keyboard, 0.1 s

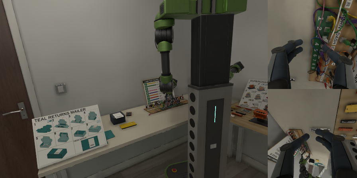R 901 368 1467, -36 92 18, 34 31 -89, 16, tips 0 -17 145, 12 16 147, -12 16 147. L 346 518 1443, 2 100 -5, -44 5 90, 52, tips 0 35 145, 12 -34 147, -12 -34 146. Base. Camera 604, -2 23 97, 100 9 0

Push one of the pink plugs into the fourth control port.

R> x1 L> f10
